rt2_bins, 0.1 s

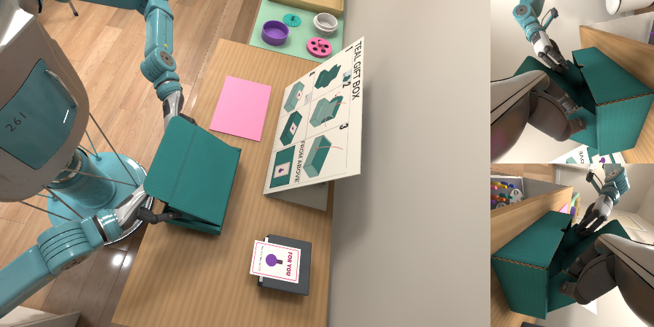R 510 -108 104, 84 17 -51, -10 98 18, 0, tips 14 28 123, 20 41 122, 5 41 122. L 510 68 104, 84 -17 -51, 9 98 -18, 0, tips 15 -28 123, 20 -40 122, 5 -41 121. Base. Camera 631 -239 691, 1 43 -90, 97 21 12

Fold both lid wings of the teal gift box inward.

0 129 127 132 127 136 128 255 129 128 129 128 128 128 128 128 128 129 129 132 127 136 128 255 128 128 128 128 128 128 128 128 128 128 128 128
